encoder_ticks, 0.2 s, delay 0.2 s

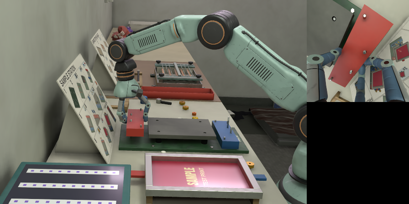R joints 30 40 65 2 74 -30, 487 -305 70, -14 2 -99, 99 -1 -14, 45, tips 0 -50 146, 9 18 141, -9 18 141. Torso joints 208. Base. Camera 475 1034 561, -5 -95 -30, -100 3 5
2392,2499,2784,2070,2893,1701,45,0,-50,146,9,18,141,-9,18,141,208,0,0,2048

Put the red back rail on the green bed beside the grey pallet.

2389,2524,2806,2070,2846,1704,29,0,-42,145,7,13,139,-7,13,139,208,0,0,2048
